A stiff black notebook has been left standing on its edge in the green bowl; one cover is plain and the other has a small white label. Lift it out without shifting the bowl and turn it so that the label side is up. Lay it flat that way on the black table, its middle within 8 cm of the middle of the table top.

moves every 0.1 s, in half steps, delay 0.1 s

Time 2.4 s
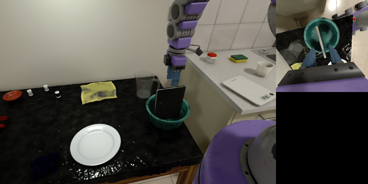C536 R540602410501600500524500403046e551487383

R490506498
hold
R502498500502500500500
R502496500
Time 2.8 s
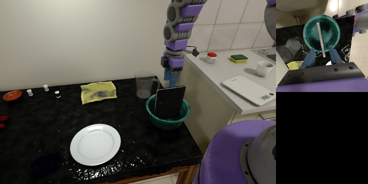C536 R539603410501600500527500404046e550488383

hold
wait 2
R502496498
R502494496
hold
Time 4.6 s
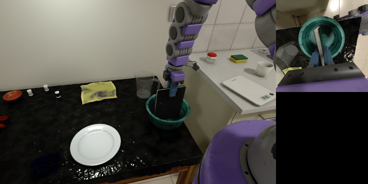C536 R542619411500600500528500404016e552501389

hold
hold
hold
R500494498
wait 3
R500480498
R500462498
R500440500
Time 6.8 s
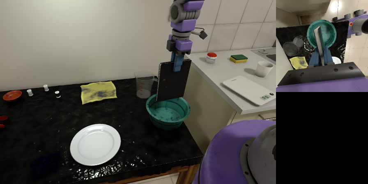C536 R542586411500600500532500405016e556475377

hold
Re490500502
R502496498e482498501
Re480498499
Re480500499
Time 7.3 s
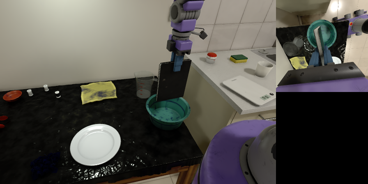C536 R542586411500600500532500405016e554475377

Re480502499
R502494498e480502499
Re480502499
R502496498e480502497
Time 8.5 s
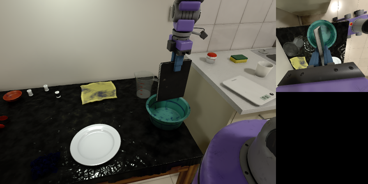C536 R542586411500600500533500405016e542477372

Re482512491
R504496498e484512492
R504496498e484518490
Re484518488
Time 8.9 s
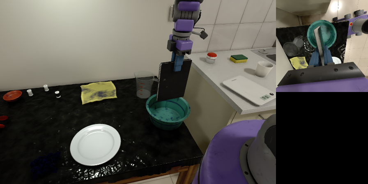C536 R542586411500600500533500406016e539479370

Re486518488
R500496498e488518488
R496494500e488516494
R478490497502492506500
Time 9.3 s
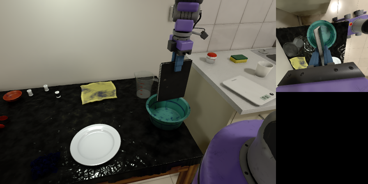C536 R542586411500600500533500406016e536483367

R454486495502484512500
R428484492502476514500
R410486493501472518500
R400490491503470520500
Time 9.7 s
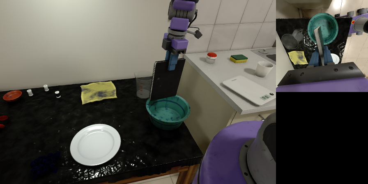C536 R530584410491600500545504411016e533480366

R396494491505470520500
R392502491505470520500
R392508491505470520500e466518503
R392512491507472520500
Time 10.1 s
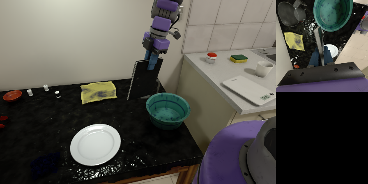C536 R507584408477597499563515424016e527482366

R394516489509474518500
R396520489509474518500
R398524489509476518500
R398528491509476518500e464546509
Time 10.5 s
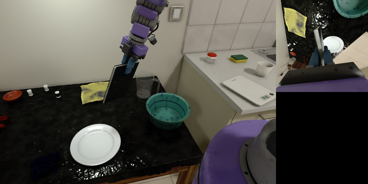C536 R483589406464593500574528439016e519487367

R398530491509476518500
R400528497512478516500
R404530495512480516500
R404538489511480518500
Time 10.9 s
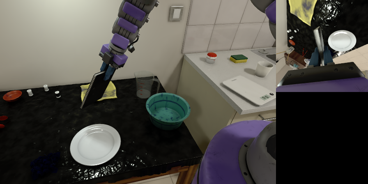C536 R458598404452588499579543457016e511499369

R406542491513480518500e484582516
R408546491514480516500e495594518
R408544489513480518500e495594526
R408546489513482518500e487594530
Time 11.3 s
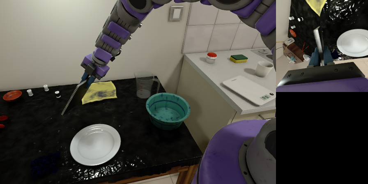C536 R437608402442582499579556474016e508516372

R410550489513482518500e479596529
R414556492513482518500
R420558492516482516500
R432556492514486514500
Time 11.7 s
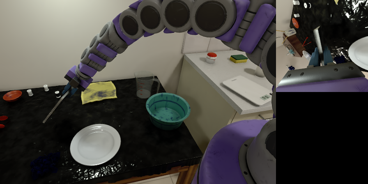C536 R418621400433574499574566491016e502537377

R446548494512490512500
R466536497510492510500
R480526497506496506500
R490514500504498504500
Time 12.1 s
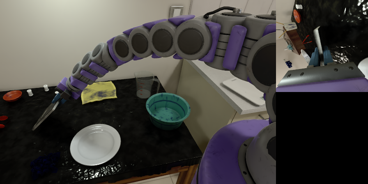C536 R409630399429570499570571500016e498551377

R496506500e506536500
hold
hold
hold
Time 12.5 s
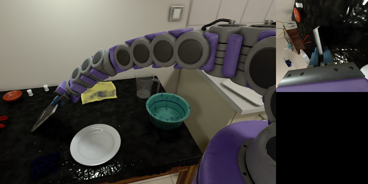C536 R408632399428569499569572501017e500556377

R506500498500500498540
R510508498500502498540
R518520499500502494540
R526534497498500492540
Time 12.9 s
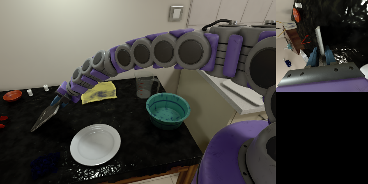C536 R409633399429570500570571500034e500556377

R530546497498500488500
R530552499500500486500
R524552499500500484500
R520548499501500482500
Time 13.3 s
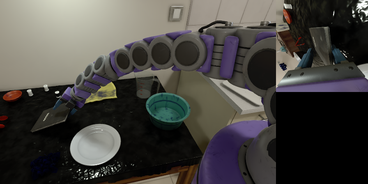C536 R415644399435576499576565500070e498560377

R516538498500500484500
R514528498500500486500
R518516499500500490500
R524506497500502494500
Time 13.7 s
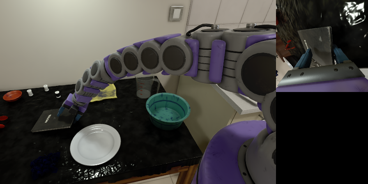C536 R418653399444583499583556500070e493562376

R530498499
R534496499500500498500
R536490501
R534480501
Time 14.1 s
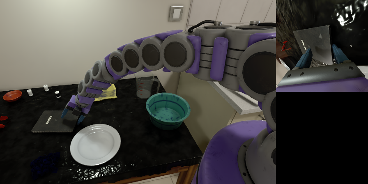C536 R424654399446584500584554500070e497559377

R534454499
R534430499500500500524
R536408501
R536402499e546430497
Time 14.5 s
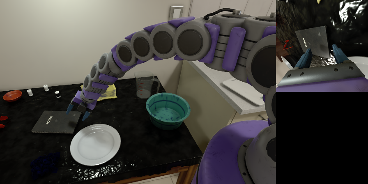C536 R431643399446584501584554500079e504545378

R530408501e544442497
R524428499
R512460498
hold
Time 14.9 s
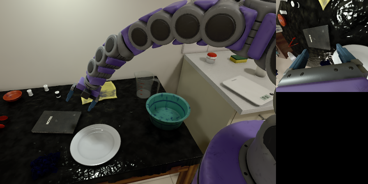C536 R436626399446584501584554500094e511535375

hold
hold
hold
hold
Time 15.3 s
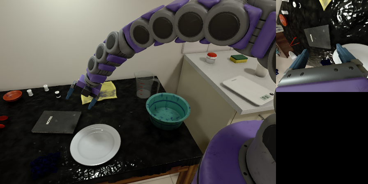C536 R436626399446584500584554500094e511535376

R504496500
R506496500
hold
hold
R502496498
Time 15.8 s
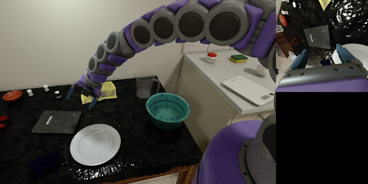C536 R437626399446584500584554500094e512535376

hold
hold
hold
hold
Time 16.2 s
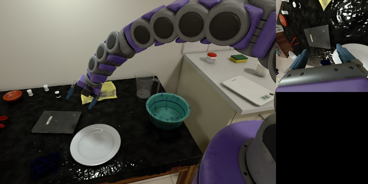C536 R437626399446584500584554500094e512535376

hold
hold
hold
hold
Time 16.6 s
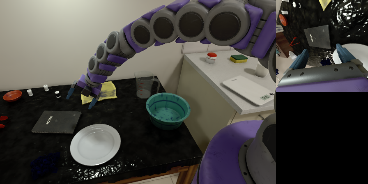C536 R437626399446584500584554500094e512535376

done
